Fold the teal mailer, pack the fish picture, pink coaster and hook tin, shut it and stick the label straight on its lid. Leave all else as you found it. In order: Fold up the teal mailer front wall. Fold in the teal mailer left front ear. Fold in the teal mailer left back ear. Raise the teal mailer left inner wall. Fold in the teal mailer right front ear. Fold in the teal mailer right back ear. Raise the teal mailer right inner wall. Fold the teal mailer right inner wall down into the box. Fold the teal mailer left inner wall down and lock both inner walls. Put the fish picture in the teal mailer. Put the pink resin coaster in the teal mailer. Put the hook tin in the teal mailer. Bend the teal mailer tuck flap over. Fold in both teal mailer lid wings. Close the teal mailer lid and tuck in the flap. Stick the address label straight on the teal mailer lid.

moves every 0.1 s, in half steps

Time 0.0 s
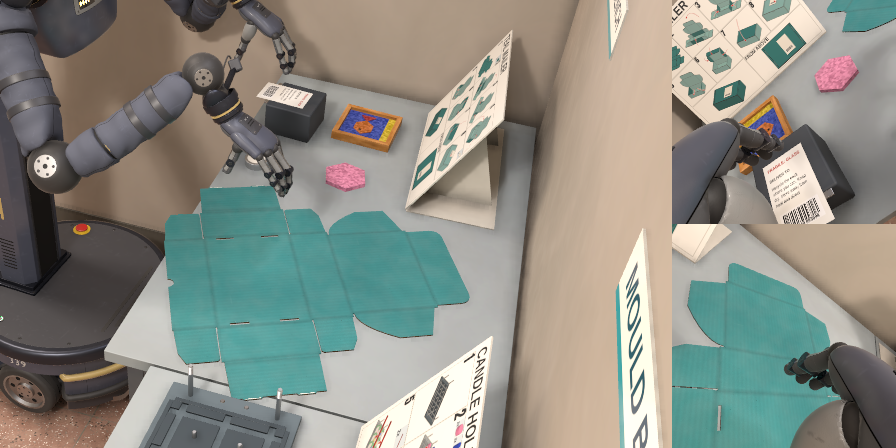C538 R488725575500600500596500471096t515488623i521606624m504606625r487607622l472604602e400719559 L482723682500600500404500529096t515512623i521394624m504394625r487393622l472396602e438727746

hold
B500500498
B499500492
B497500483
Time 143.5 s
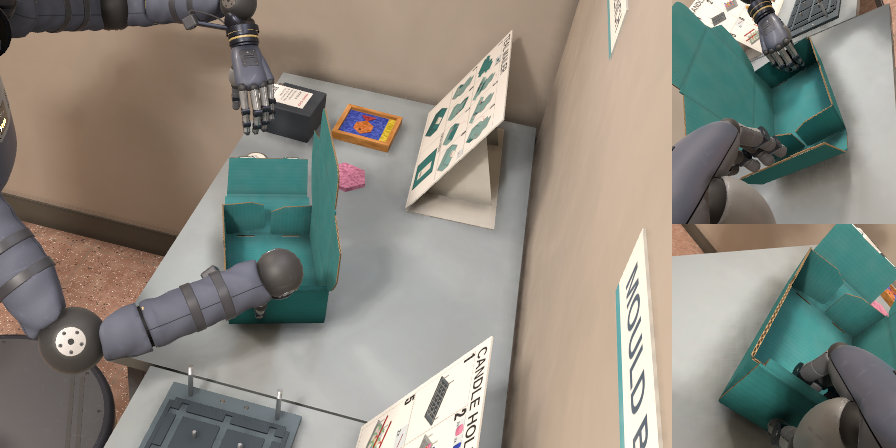C538 R495756517499600504488496599003t515542622i521560624m504561624r487561620l473562609e432722460 L477720618502600494465506593088t515505624i521402626m504402625r488401621l472401605e402696674

hold
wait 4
L514530519499504501500
L523560535497506500500e496516496
Rt500521491i499483493m500493498r501495498 L518580529496504498500e490522498
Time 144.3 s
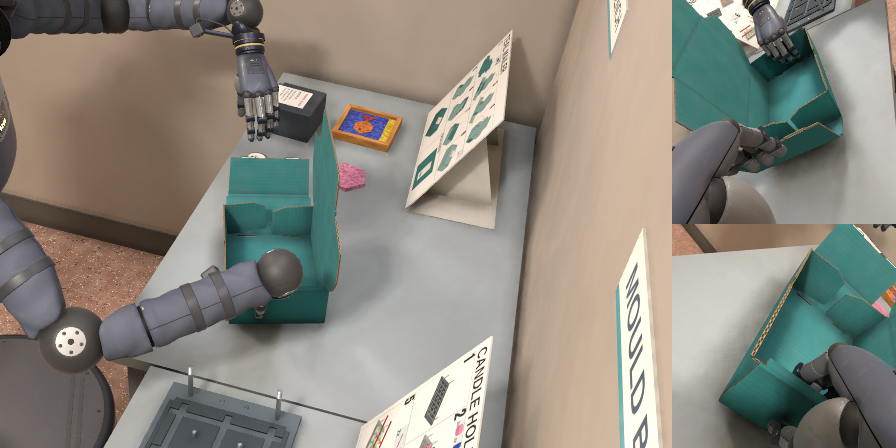C538 R495756517499600504488496599003t515542622i521560624m504561624r487561620l473561609e432722460 L480728622502600492467508594088t515505624i521402626m504402625r488401621l472401605e402698673

L508578509496500498500
L502564485492500497500
L505544463488500495500
L507520448486500494500
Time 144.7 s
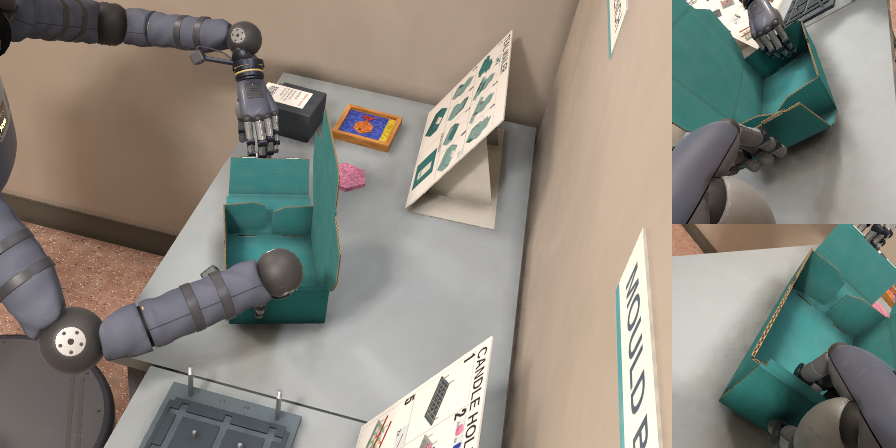C538 R495755517499600504488496599003t515542622i520560624m504561625r488561620l473561609e432722460 L481740618505599485467515593088t515505624i521402626m504402625r488401621l472401605e400704672

L509500441485500495500
L509490438482500495500
L508492437481500493500
L508496437475500490500
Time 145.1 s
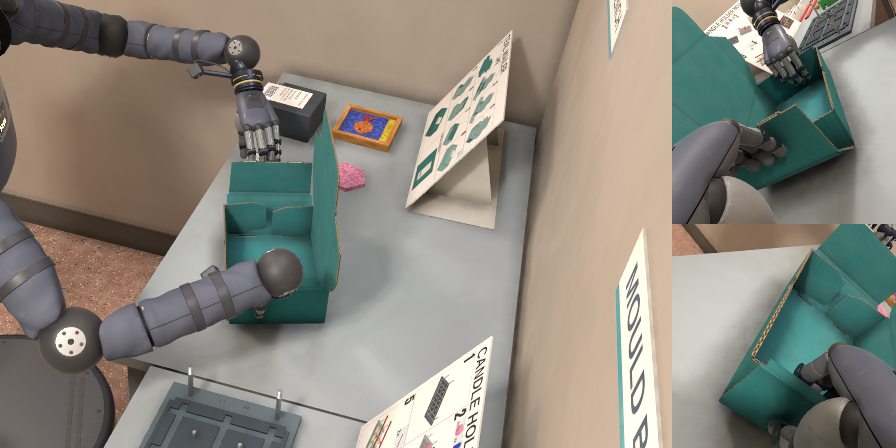C538 R495755517499600504488496599003t515542622i520560624m504561625r488561620l473561609e432722460 L483738604509596472469529590088t515505624i521402626m504402625r488401621l472401605e401709668

L509502438469500490500
L509510441469500490500
L507518445471500491500
L507522448474500491500i500499499
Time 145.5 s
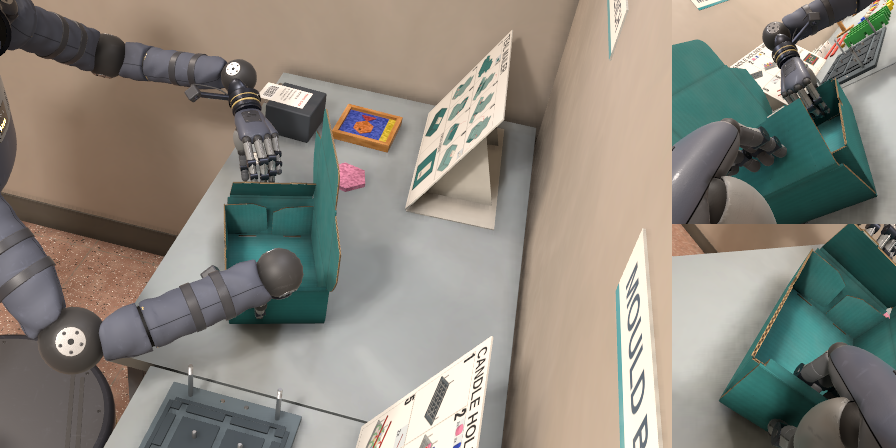C538 R495755517499600504488496599003t515542622i520560624m504561625r488561620l473561609e432722460 L484740591516586452471551581088t515505624i521402626m504402625r488401621l472401605e400718662

Rt501522490i500482493l500498499 L508524452476500492500e493538468
L505516469485498495500
hold
L501500499
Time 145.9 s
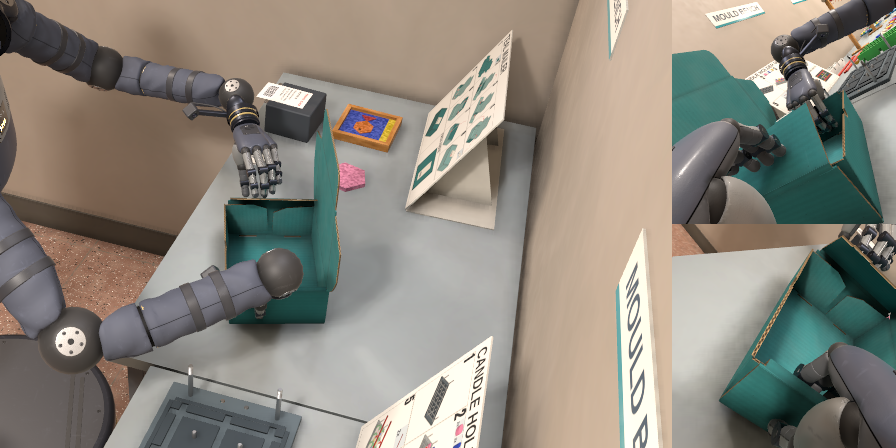C538 R495755517499600504488496599003t515542622i520560624m504561625r488561620l473561608e432722460 L485742586519581444473559576088t515505624i521401625m504402625r488401621l472401605e399724658

hold
L503502497500502500500t500496500i500506500m500504500r500505500l500501500
L506502492496504498500t500488500i500514501m500512500r500513500l500507503
L512504487495506497500i500514501m500512500r500513500l500506503
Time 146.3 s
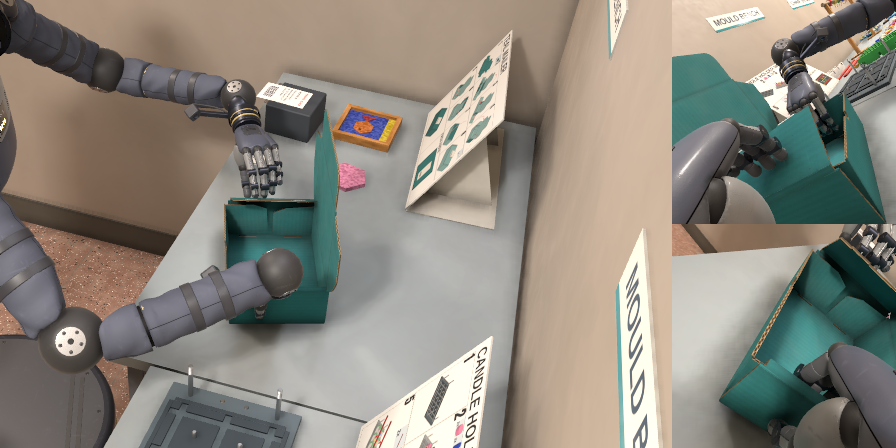C538 R495755517499600504488496599003t515542622i520560624m504561625r488561620l473561608e432722460 L486742584519579442475561575072t515497625i521410625m504410625r488411621l472405607e399724657

L511506482t500490500i500506500m500511500r500505500l501510503
L508504479t500497500i500504500m500505500r500504500l501509502
L505502479501500501500t500497500i500504500m500503500r500503500
L504502478504500502500t500501500i500501500m501500500
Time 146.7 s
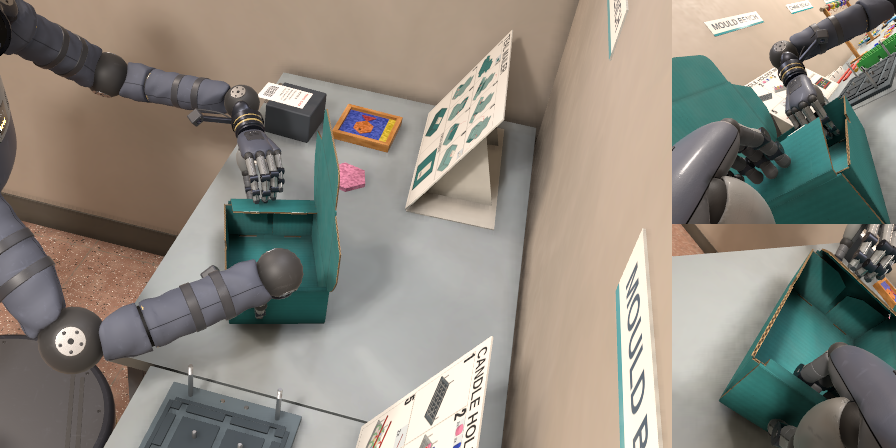C538 R495755517499600504488496599003t515542622i520560624m504561625r488561620l473561608e432722460 L487742580519579442476561575059t515491625i521416625m504418625r488416621l473415610e402725654

L504502478507500502500t500491500i500505500m500502500
L505502479508500503500t501480497i499510499m500505499
L505504482512500505500t502473495i499514498m500507499
L505502482514500506500t500507500i500497500m500497501
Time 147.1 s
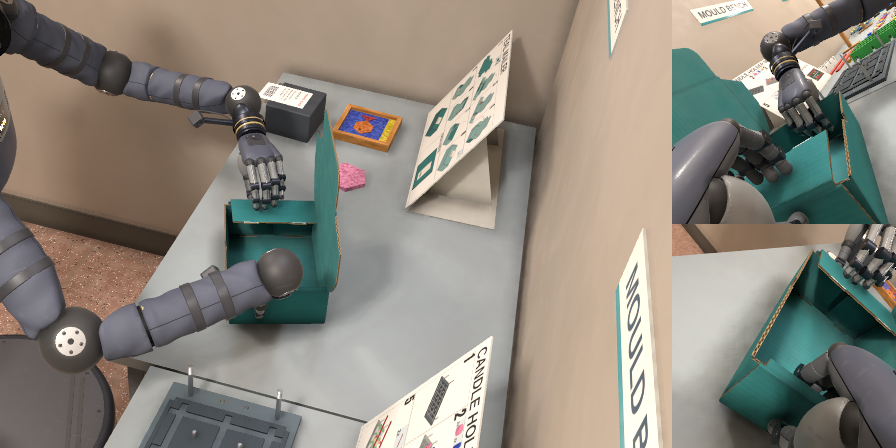C538 R495755517499600504488496599003t515542622i520560624m504561625r488561620l473561608e432722460 L488743577516584448474555580034t516473622i520425625m504423624r488417621l473415610e405723653

L505502485514500504500t499516502i501493501
L505502488513500502500t499519502i501491501m500494501
L502504493508500503500t500506500i500497500m500497501
Li500501500
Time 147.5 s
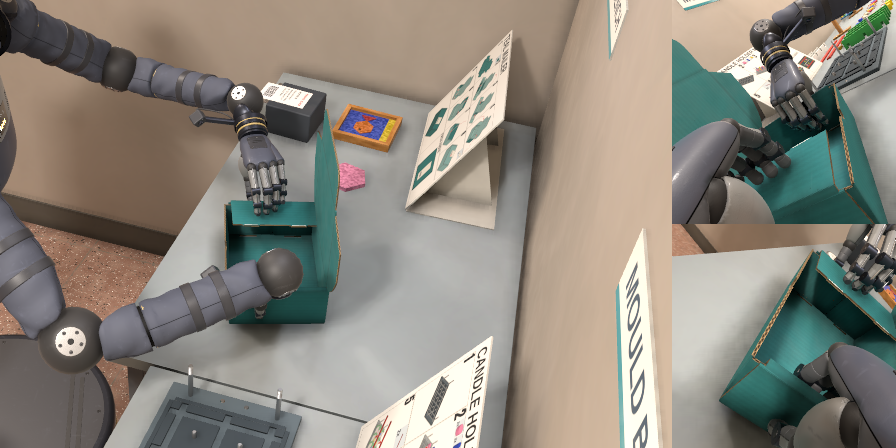C538 R495755517499600504488496599003t515542622i520560624m504561625r488561620l473561608e432722460 L488743575515587454473548583059t515491625i521416625m504417625r488417621l473415610e408720653

Lt500498500
Li500501500
Lt500495500i500504500m500504500r500504500l500503500
L506504495504502502500i500505500m500505500r500505500
L509506492510504502500t500496500i500505500m500505500r500505500l500503500
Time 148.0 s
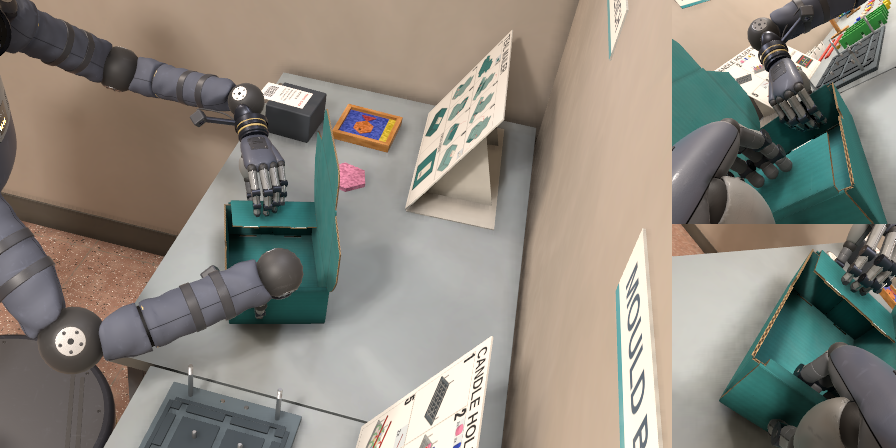C538 R495755517499600504488496599003t515542622i520560624m504561625r488561620l473561608e432722460 L489743574514588455474547584050t515486624i521421626m504419625r488421621l473418610e408720652

L509510489518504505500t500496500i500505500m500505500r500505500l500503500
L508514491526504509500t500496500i500505500m500499500r500505500l500503500
L505514490532504509500t500501500i500506500m500499500r500505500l500503500
L502514490533506510500t500494499i500503499m500503499r500504500l500506500e538458488
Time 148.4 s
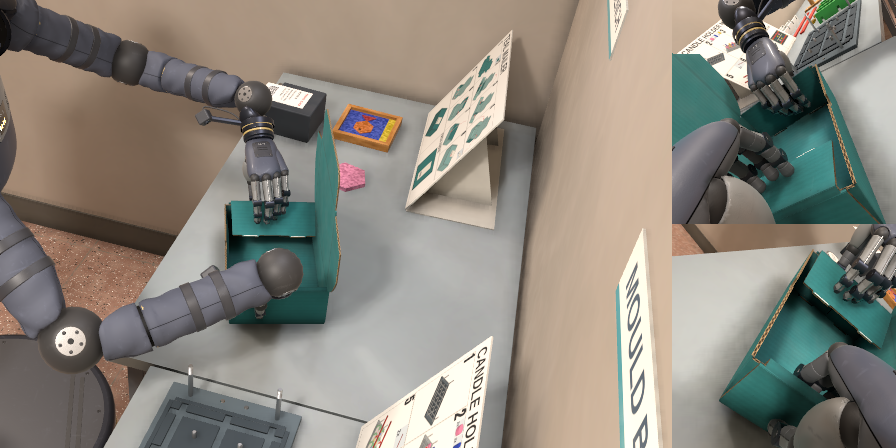C538 R495755517499600504488496599003t515542622i520560624m504561625r488561620l473561608e432722460 L489745573508596473475528592046t515485625i521427625m504420625r488427621l473422610e415714650

L502516490533506510500t500492499
L502516493532504509500t501491499m500504500r500501500l500504500
L502518493531504507500t500493499i500502500l500502500
L500522494527504506500t501493499i500503500m500502500l500502500
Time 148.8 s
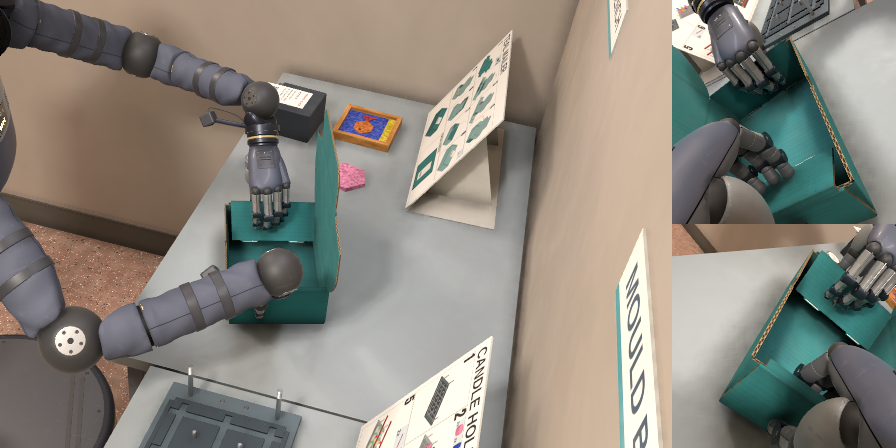C538 R495755517499600503488496599003t515542622i520560624m504561625r488561620l473561608e432722460 L489748573501600495477505597039t515481624i521429625m504425625r488428621l473427610e422707646

L500522497518506505500t501492499i500504500m500502500
L500522503510506502500t501490499i500503500m500503500r500501500l500502500
L501520504504504502500t501489499i500504500m500503500r500501500l500502500
L500516506504504502500t501489498i500504499m500503499r500501500l500503500
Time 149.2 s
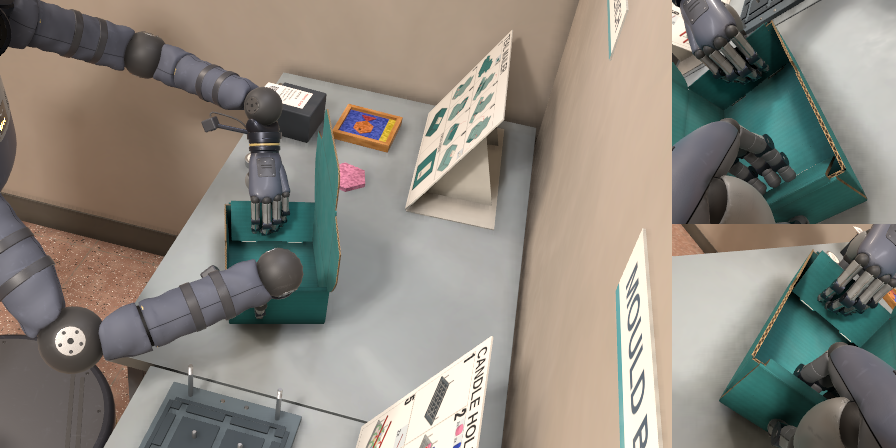C538 R495755517499600504488496599003t515542622i520560624m504561625r488561620l473561608e432722460 L489752574499600503480497598030t515476624i521433625m504428625r488429621l473430610e424705644

L498512504504506502500t500489498i500506499m500504499r500501500l500503500
L498510504504506502500t500489498i500506499r500501500
L500510506504506502500t500490498i499508499m500503500r500502500l500502500
L500510508504504502500t501489498i499509498m500504500
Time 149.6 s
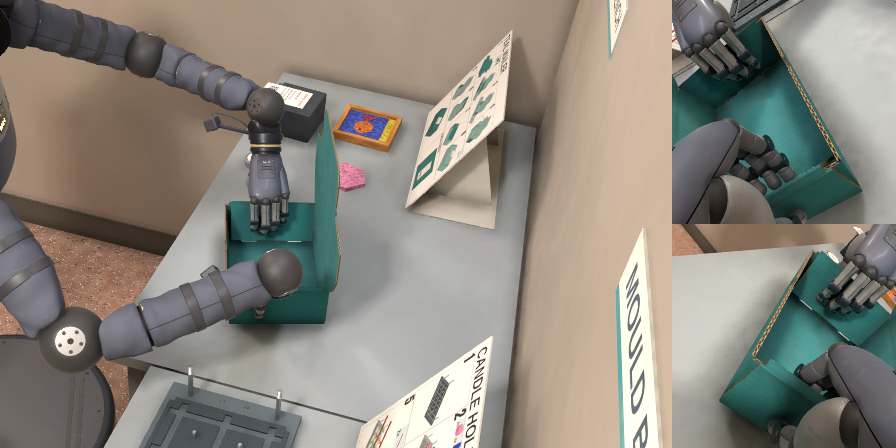C538 R495755517499600504488496599003t515542622i520560624m504561625r488561620l473561608e432722460 L489752575499600506484493598024t516471623i521433625m504431625r488431621l472433610e425705643

L500510508504504502500t500488497i500511497m500505499r500502500l500502500
L499510511503502500500t500488497i500512497m500505499r500502500l500502500
L499508511497500500500t500488497i500514496m500506498
L499506514492498500500t500488497i500515496m500507498r500503499
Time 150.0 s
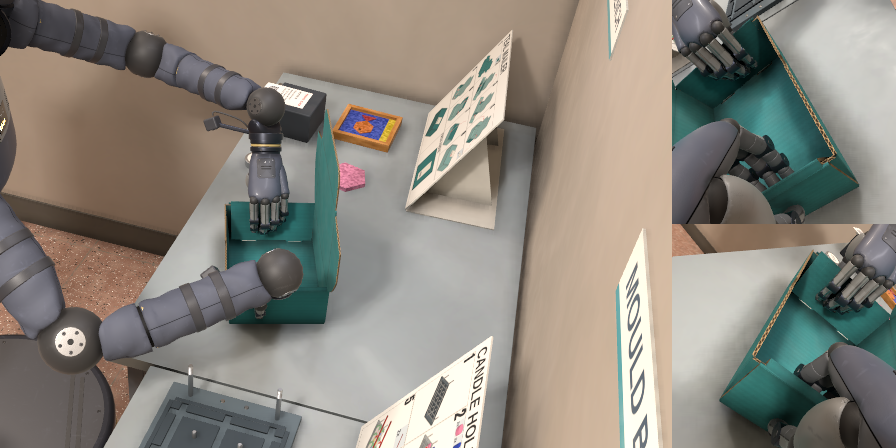C538 R495755517499600504488496599003t515542622i520560624m504561625r488561620l473561608e432722460 L489753576499600506485494599020t516467622i521433625m504431625r488432622l472435610e425705643

Rt500522490i500482492m501493497r500497499l499498500 L499506514486500499500t500488497i500516496
L499504514485500498500t500488496i499517495m501508497r500504499
L499504511485500498500t500486495i499519494m501510497l500502500
R501508499 L499502511487500498500t500485495i499520493
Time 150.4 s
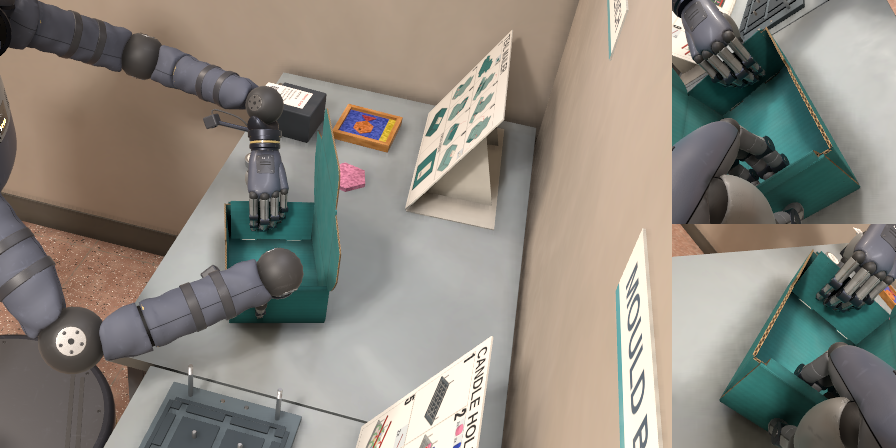C538 R495755517500600504488496599003t515542622i519560624m504561625r488561620l472561608e432722460 L488753577501600496485504599017t516465622i521434625m504433625r488432621l472435610e422707646

Ri501481492l501496499 L501502510492500500500t500484495i499521493m500510497r500504499l500502499
Ll501503499
R502508496 L502502506t501483494i499521493m500510496r500504499
Ri498483493 Lt501482493i500522492m501511496
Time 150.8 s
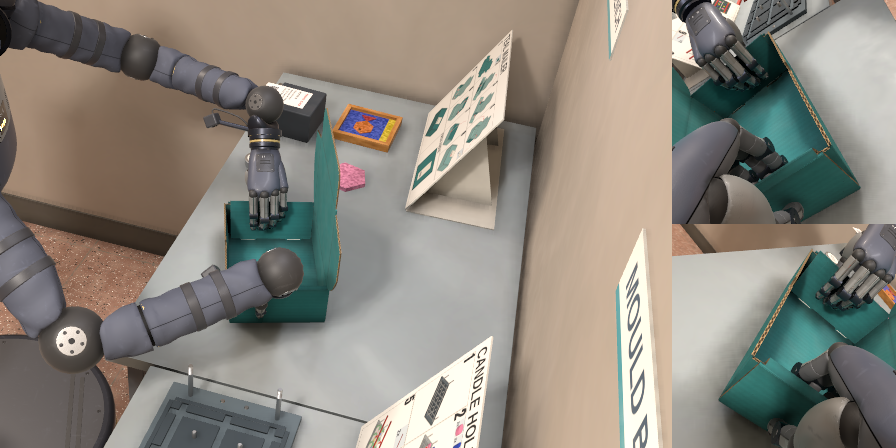C538 R495755517500600504488496599003t515542622i523560625m504561625r488561620l473561608e432722460 L488753577500600494485506599016t516465622i520435626m504433625r487433621l472436609e421708646

L502502506501498499500t501480492i500523491m501512495r501504499l500502500
L501506504511498501500
Ri499482492 L501508504518500502500t501479492i498524491m500512495r500505499
L503512503514500504500t501478491i498524490m500512495l500503499
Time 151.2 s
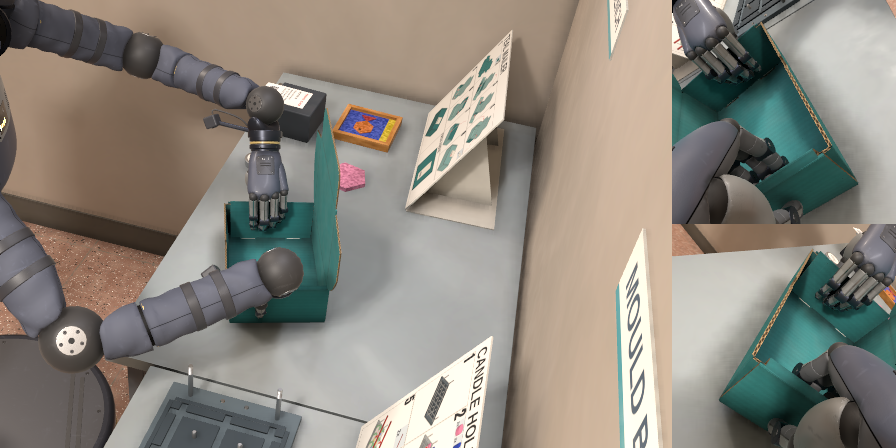C538 R495755517500600504488496599003t515542622i522560625m504561625r488562620l472561608e432722460 L488753578499600502485498599012t516464622i520437625m504436624r488435621l472438609e423707645

L501514504
L501516504t501476490i501524490m500511495r501504499
L501518504
L501520504
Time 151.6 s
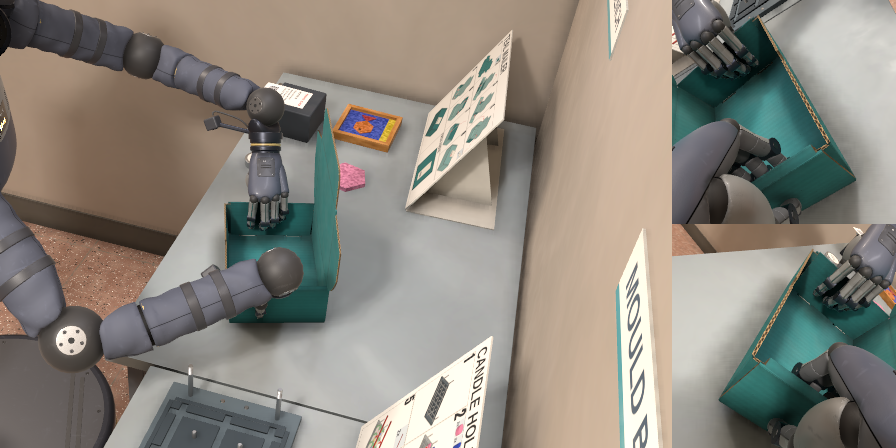C538 R495755517500600504488496599003t515542622i522560625m504561625r488561620l473561608e432722460 L489754578499600503485497599004t516461621i526443624m504441622r488439620l472439608e423706644

L499518501
L499518499t501478490i494518492m501507498r500501500
Rl502496499 L497522500
L497524500
L497526500t503473487i493513495m500504499r500501500
Rl501497499 L496526501501502501500
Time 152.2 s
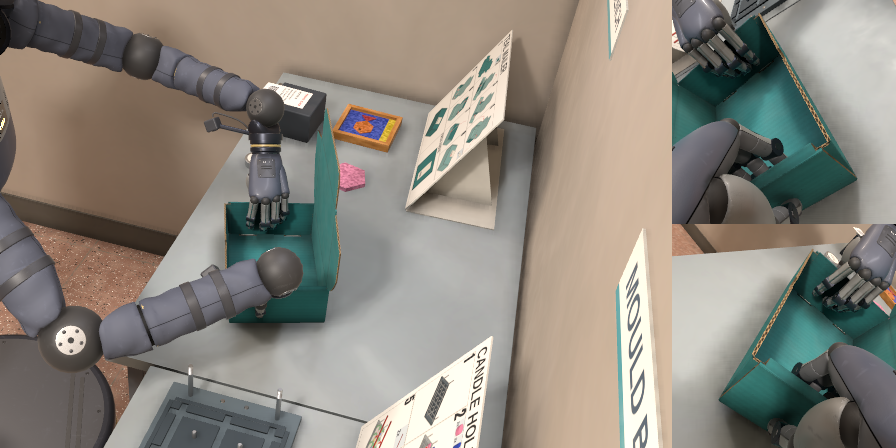C538 R495755517500600504488496599003t515542622i522560625m504561625r488561620l473561608e432722460 L489755578500600503484497599003t516462621i526444624m505442622r488440620l472440608e423707644

hold
L500526500i496515493r500502500
hold
hold
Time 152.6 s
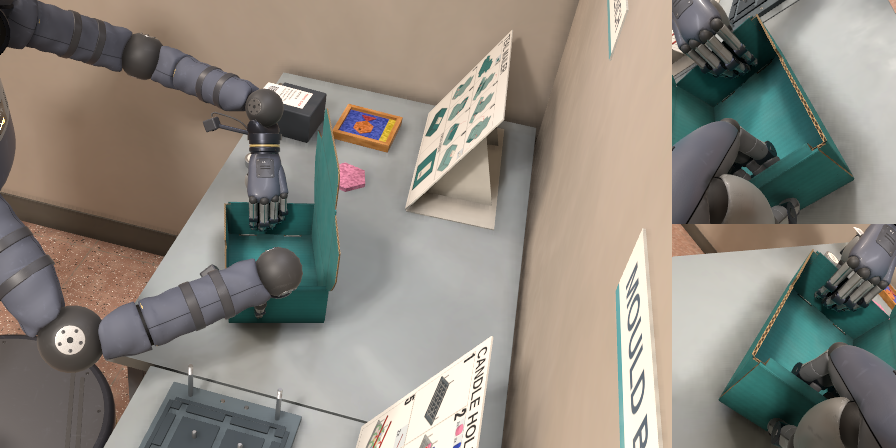C538 R495755517500600504488496599003t515542622i522560625m504561625r488561620l473561608e432722460 L488755578500600503485497599003t514461621i520443624m504441623r488440621l472440608e423707644

hold
R507508499499504514500t500519492i498484493m500494497l501498499 L504522502495496515500t505477490i501514495
R508508500500508530500t499513495i499487495m500495498r500497499l500499500 L507520502488494529500t504483493i501511496m500503499
R511508503501510537500t499510496i499489496m500497498r500498499l499500500 L508518503487492536500t503487496i500509497m500502500r500501500
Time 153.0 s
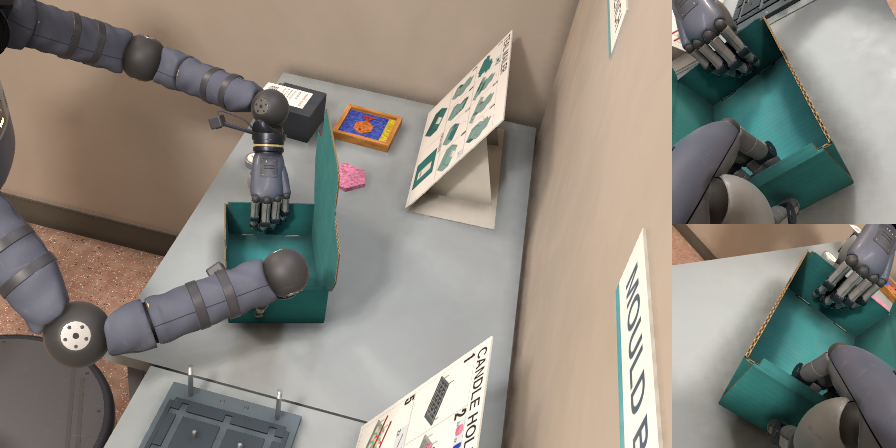C538 R495755517490599504491495599004t515542623i521560624m504561625r488561620l474561608e435721463 L488755578491600499483499599004t514461621i521443624m504441623r488440621l472439608e425707642

R511508503501510537500t499509497i500491497m500498499r500499500l499500500 L505516503487492536500t503490497i500507498m500501500l500500501
R512508505501510537500t499508497i499493497m500499499 L505514503485492535500t502492498i500506498r500501500l500500501
R511508506499510535500t500507498i499495498m500499500 L504512504485492535500t502493498i500505498m500501500l500501500
R509516508500508530500t500507498i499496499m500500501l499500500 L504520504487492528500t502494498i499504498m500500501l500502499
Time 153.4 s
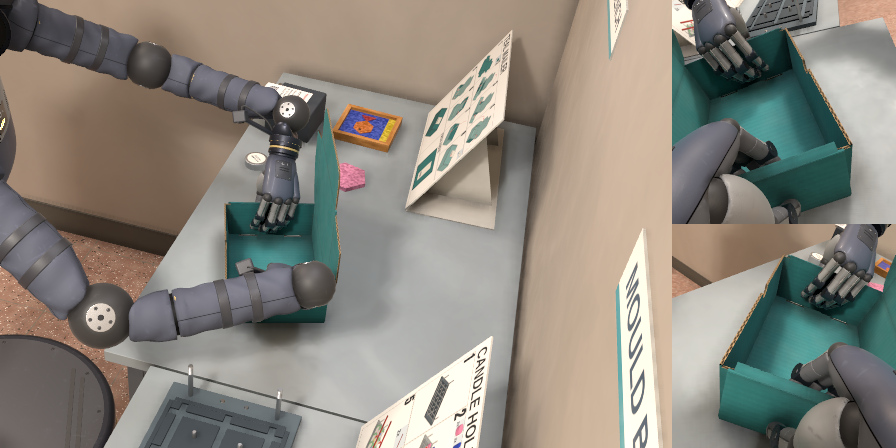C538 R496755518466594506499494600006t515539623i521558624m504561624r487561620l474563608e441717470 L489755578467594488478504597005t514462622i521443624m504441624r488439621l473438609e429706633

R507528505500506524500t500507497i500498499 L503528503490494522500t502495498i499503499
R505540503501506516500m500500499 L502540506495494515500t502494499r500501500l500501500
R504552502499506514500t502511496r500501501l499501501 L502552506496496514500t502494499
R504560502i499500500 L501560507
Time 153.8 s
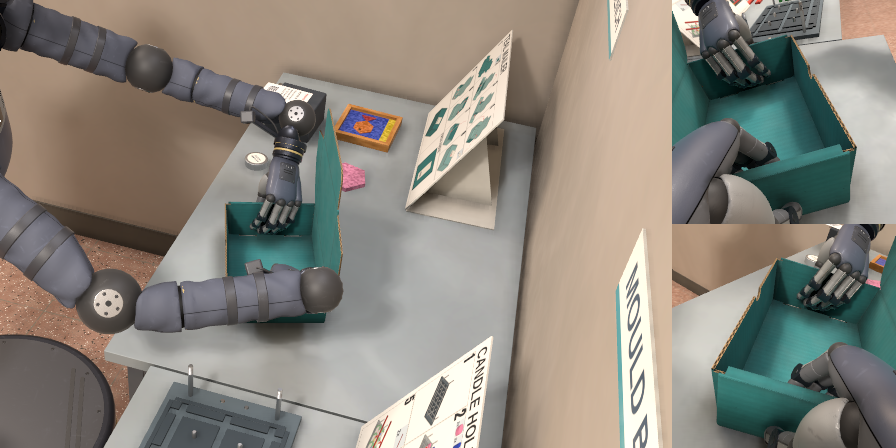C538 R496756519461592507500492600008t515535624i521557623m504560624r488561620l473563609e444715474 L489756578462591484477507597007t514465623i520444624m504441625r488440621l473439609e431704627

R503562500i500501501m500500501 L501564507t502494498m500499499
R503562500l500499500
L500558508499494520500m500499500
Rt499512497
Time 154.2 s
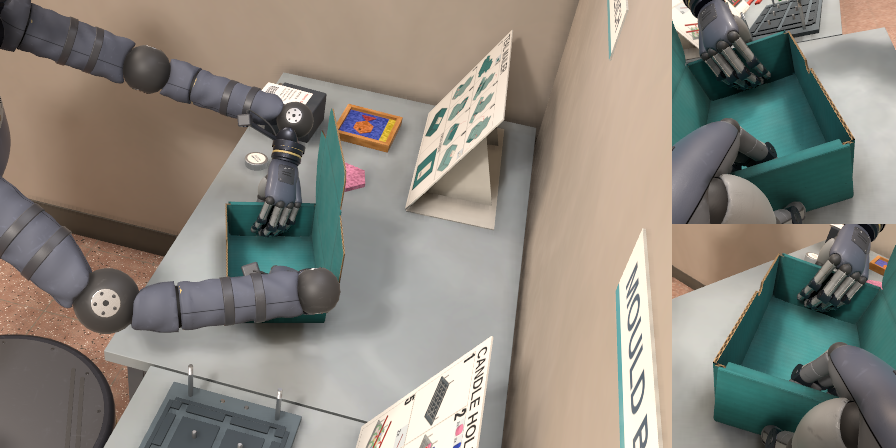C538 R496757519465593508500492600009t517535624i521558624m504560625r488562621l472563609e443716474 L489757578466593484478508597008t517466623i520445624m504440624r488440621l472439609e431705627

hold
R500556497 L495554507
L495554507
hold
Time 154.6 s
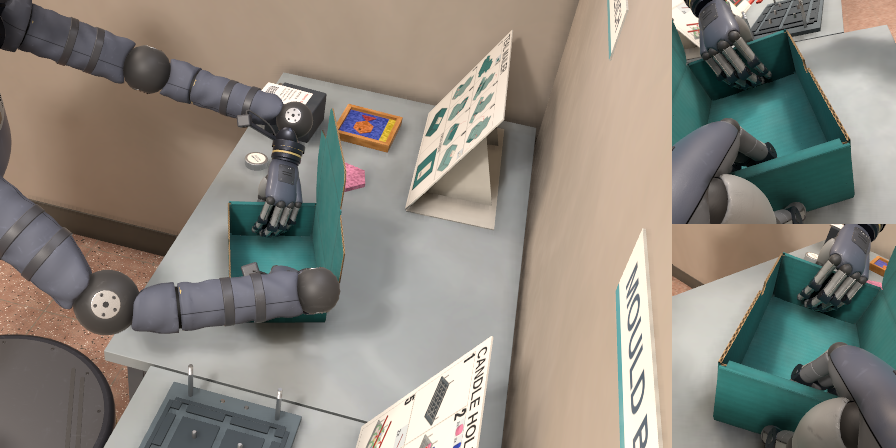C538 R497757519466594508500492600009t517535624i521558624m504560625r488562621l471563609e443716474 L490757578467593484477509597009t517466623i520445624m504439624r488440621l472439609e430706628

R499558496 L495556507
R499562496 L495560507
R499564496 L494562505
hold
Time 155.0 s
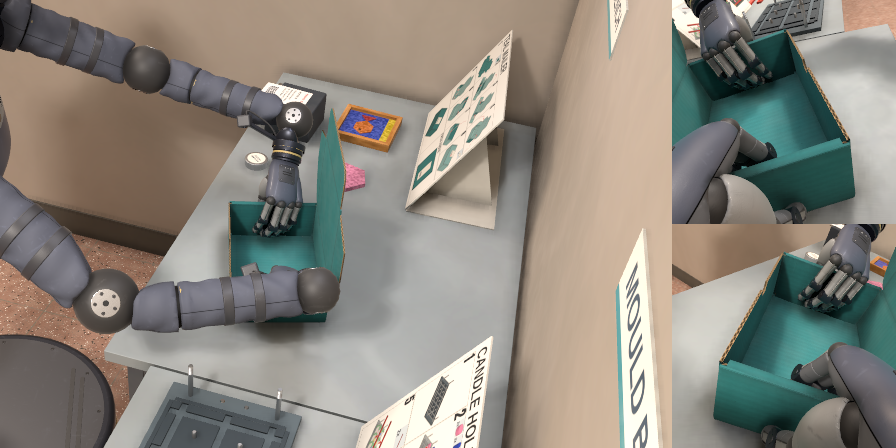C538 R497758519466594508499492600009t517535624i521558624m504560625r488562621l471563609e444716474 L490758578468593484477509597009t517466623i520445624m504439624r488440621l471439609e431705627

hold
R497548497497506527500t499511497 L493548507500496527500t499493498
R496534496496506525500t498505498i500504500m500503500r500503500l501503500 L493534507500496524500t498498500i501496501m500497501r499497500l501496500
R497526497496504522500t498494499i500510501m500508500r500507500l500507500 L494524505499496523500t498506501i501488502m500492501r499491500l500492500e501498499
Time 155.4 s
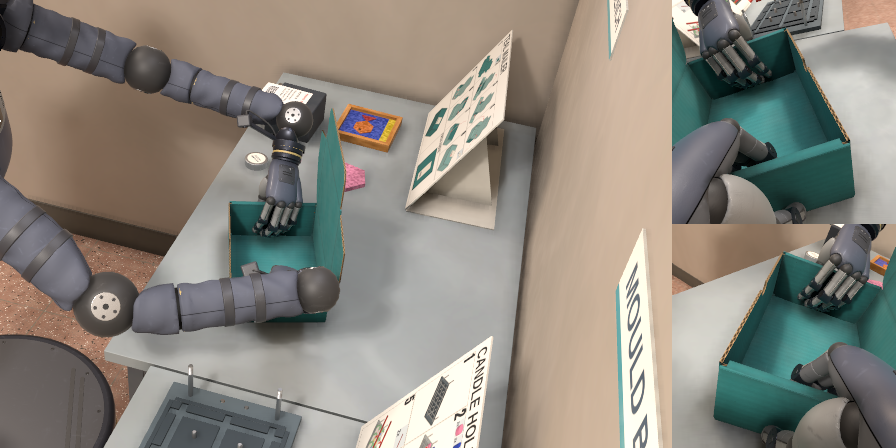C538 R497757519465594507500493600010t517535624i521558624m504561625r488562621l471564609e443717473 L490757578468593485477508597010t517466623i520444624m504439625r488440621l471438609e430706629

R496518496498504518500t498488500i500512502m500510501r500509500l501509500 L493516504499496520500t498511501i501485501m500490500r500490500l501489500e503494497
R496508496t499488500i500509501l502507500 L494508505501498516500t499511501m500493500r500491500l501491500
R497502497498502513500l502506500 L494502502501498510500t500506500l501493500
R497498497496500498500t500497500l502504500 L496496501501500499500t500502500l502495500
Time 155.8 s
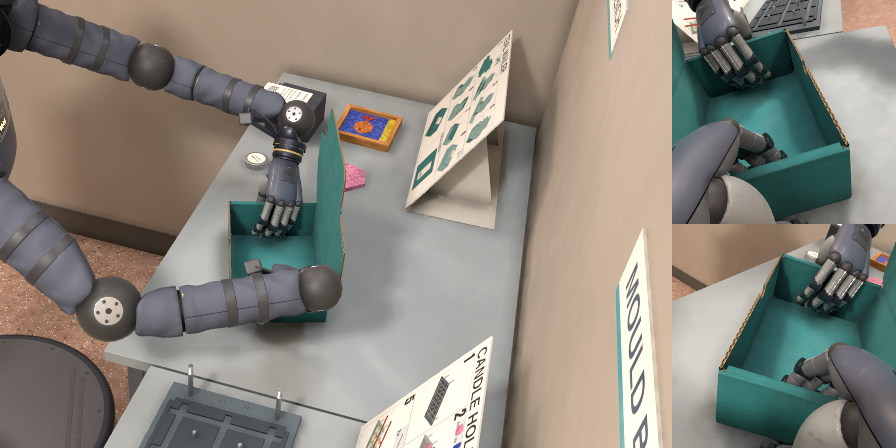C538 R496756519463593506500494600033t515523624i521571625m504571626r487571621l472573609e442717472 L489756578465593487477505597033t515477624i521430625m504429625r487428621l471427609e430705632

R495492497497498484500l502503500 L494492500505502488500
R494486500499496477500 L493486498507504478500l502498500
R493480501497496476500l500499500 L493480498507504475500l500501500
R494464502497496476500l499498500e484496466 L494464500507504475500l499502500
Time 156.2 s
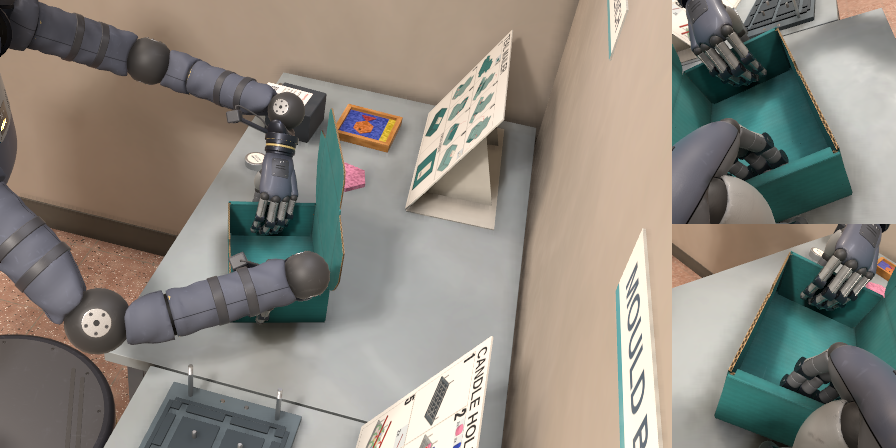C538 R496754519477597503497497600034t515522624i521571625m504571626r487571621l474576609e438719467 L489754578478597492480503598034t515478624i521429625m504429625r487428621l473424609e426706639

R496446501497496476500 L496446498508506476500
R496436498499494474500 L496434498508506476500
R497434497499494474500 L496432501507506478500l500501500
R499430490498496483500 L495430510504504483500
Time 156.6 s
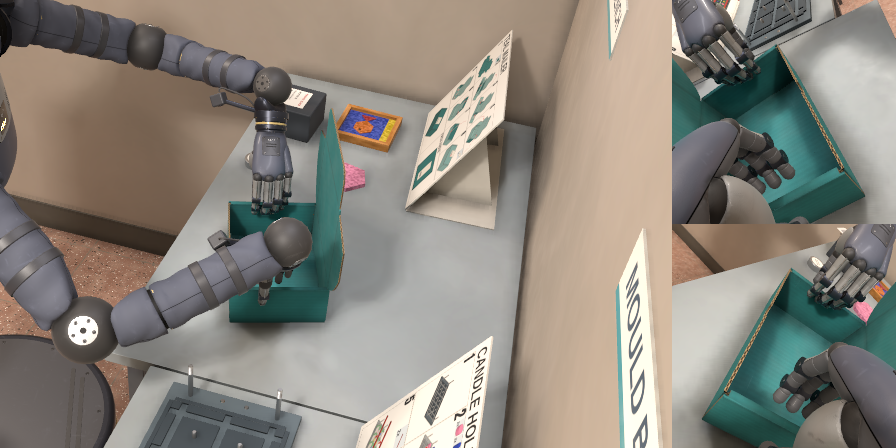C538 R496741518496600500493499600034t515522624i521571625m504571626r487571621l473574609e437716460 L488741579495600499484500599034t515478624i521429625m504429625r487428621l472426609e425701646

R501430486500498492500 L498432515502502490500
R501456489 L499458511
R499486496500500500500 L500484503
L500500500
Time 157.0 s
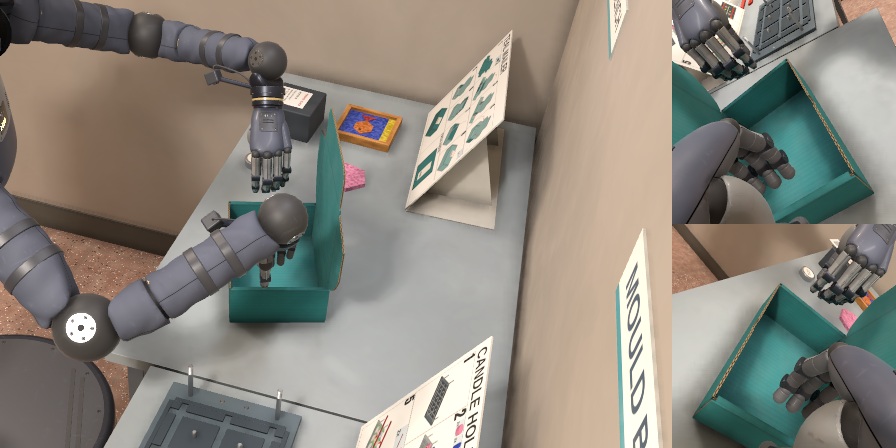C538 R496731516500600500492500600034t515522624i521571625m504571626r487571621l473574609e438713458 L488731581500600500485500599034t515478624i521429625m504429625r487428621l472426609e425697649

hold
hold
hold
hold
R497502500 L499502501
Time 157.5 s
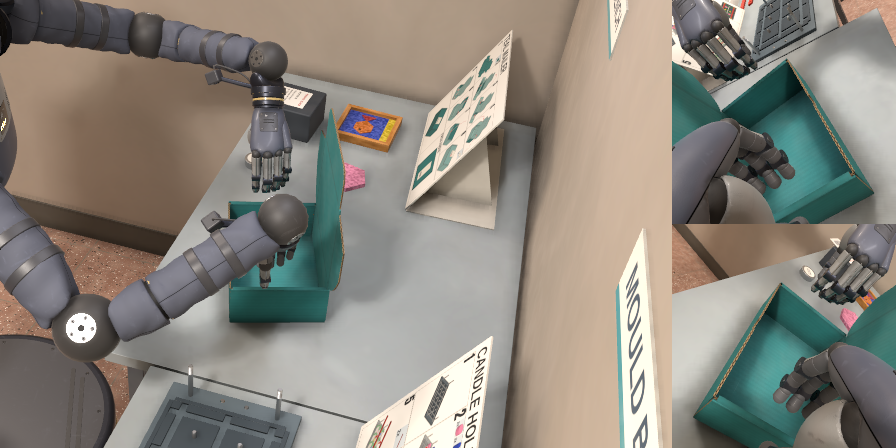C538 R496731516500600500492500600034t515522624i521571625m504571626r487571621l473574609e438713458 L488731581500600500485500599034t515478624i521429625m504429625r487428621l472426609e425697649

hold
hold
hold
R500500500 Lt500501500i500498501m500499500
Lt500508501i500489502m500494501r500506498l501501500
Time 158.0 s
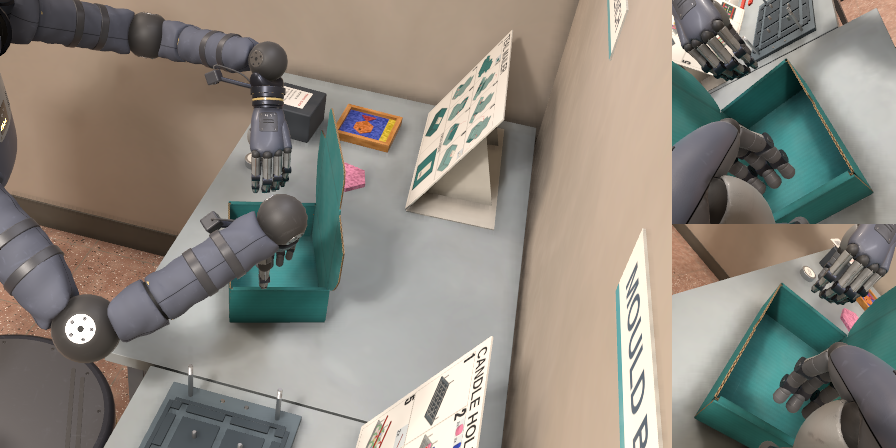C538 R496732516500600500492500600034t515522624i521571625m504571626r487571621l473574609e437713458 L488731581500600500485500599036t515478624i521427626m504428625r487428621l472426609e425697650

Lt500520502i501478502m501483502r501521487l503515496
Lt500528500i502475500m502473501r502531466l506531480
Lt500525497i502478497m502473499r502522457l506531463
Lm501482498r501509466l502517461
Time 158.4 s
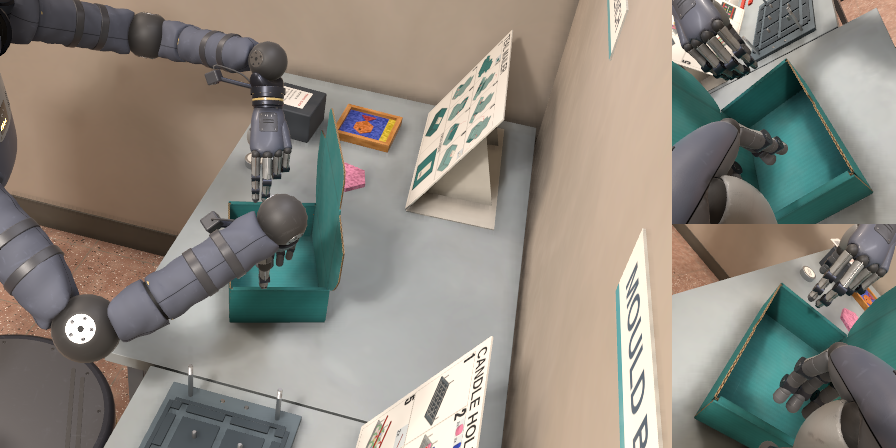C538 R496731516500600500492500600034t515522624i521571625m504571626r487571621l473574609e437713458 L488731581500600500485500599095t515508624i523397625m506398626r489460580l478461579e425697650

Ll500503475
Ll500500488
Lr500500498l501500496
Lr500500498
Lr500500498l500499499
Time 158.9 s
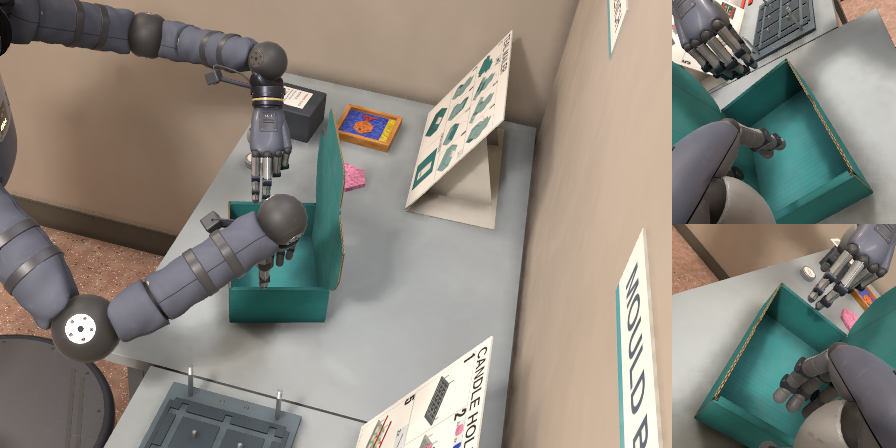C538 R496731516500600500492500600034t515522624i521571625m504571626r487571621l473574609e437713458 L488731581500600500485500599096t515512623i524395624m506393625r490460569l479461561e425697650

Lr500500498
Lr500500498l500500499
hold
Lr500500498
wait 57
Re499510511
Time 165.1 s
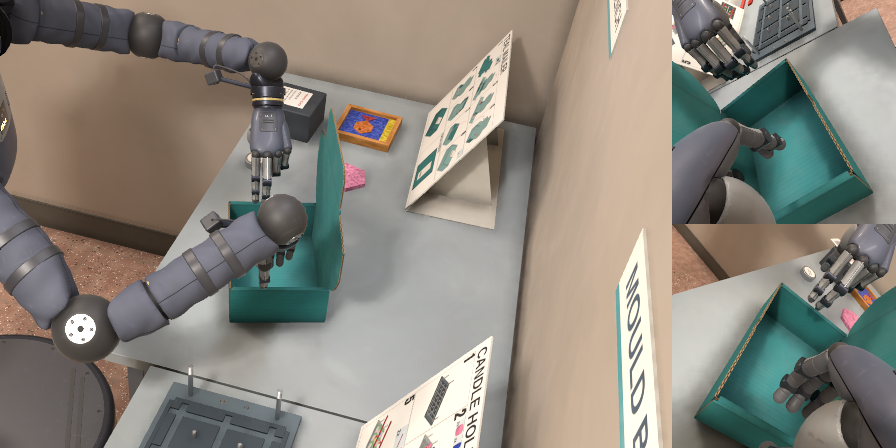C538 R496732516500600500492500600034t515522624i521571625m504571626r487571621l473574609e437713458 L488731581500600500485500599096t515512623i524395624m506393625r490460566l478461559e425697650

Re500524527
Re499532538
Re500532543
Re501524534
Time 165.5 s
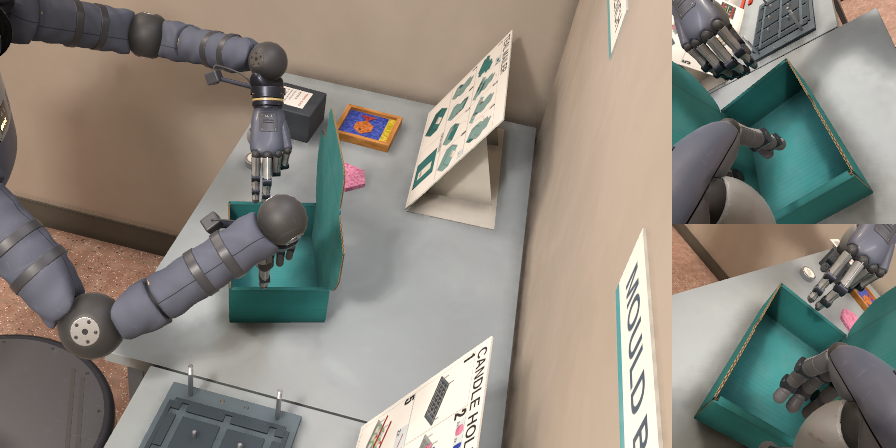C538 R496732516500600501492499600034t515522624i521571625m504571626r487571621l473574609e437719465 L488731581500600500485500599096t515512623i524395624m506393625r490460566l478461559e425697650

hold
hold
hold
hold
hold
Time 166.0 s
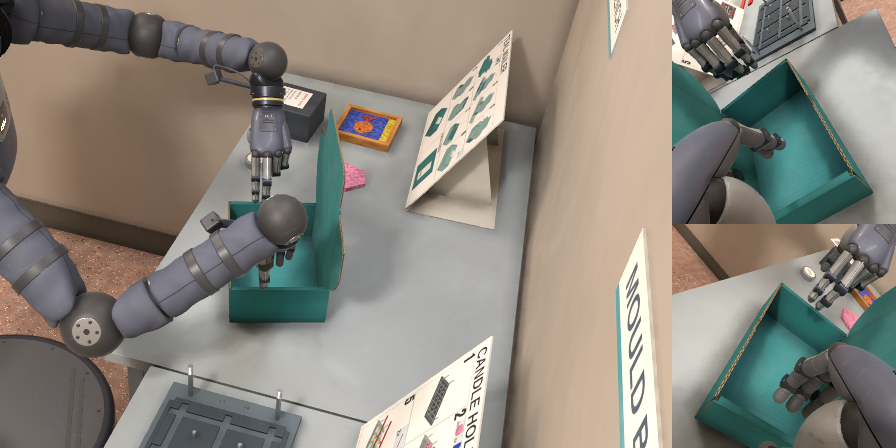C538 R496732516500600500492500600034t515522624i521571625m504571626r487571621l473574609e437720467 L488731581500600500485500599096t515512623i524395624m506393625r490460566l478461559e425697650

R475486474503522497500e467504451 L497500532500474500500t500492502i500503501m500504500e477496537
R449472449507544496500e433514415 L495500566500446500500t500489502i500512501m500512500e452496569
R434462435509554495500 L490496582500434500500m500512500
R434462438510554496500 L490496579500436500500t500495500i500508499m500505500
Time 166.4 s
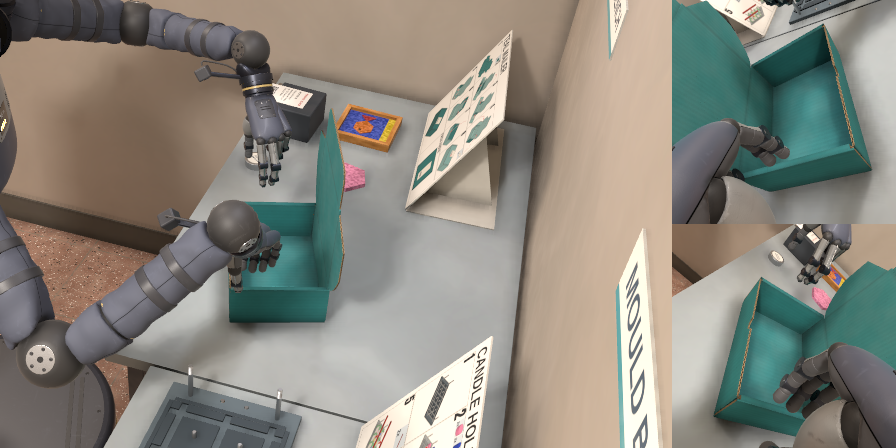C538 R485726506504600505522495597034t515522624i521571625m504571626r487571621l473574609e426723454 L487731594499600500451500587081t515501625i524407626m506405625r490460566l478461559e417697661

R440466438509554498500 L497498581500436500500t500497500m500505500
R441470440509554498500e409516452 L500500581500436500500t500497500
R440468438509556498500e411518466 L502500581500436500500t500493501i500504501m500505500r500499499
R438466440510554496500e415520477 L508498581501436499500t500499500i500500501m500501500r500499500
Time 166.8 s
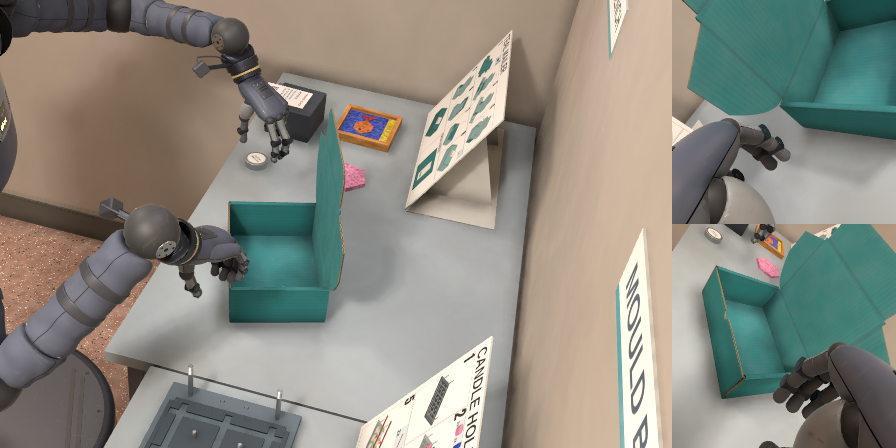C538 R473719493510599509559487580034t515522624i521571625m504571626r487571621l473574609e407726443 L487731611500600500416500555071t515496625i524410626m506410625r490460566l478461559e405695671

R438468440509554498500e423522488 L516500582501434499500
R444472443507550499500 L525500582500434500500t500502499
R465482464504532499500 L532500584500436500500i500500499
L536500586501436501500
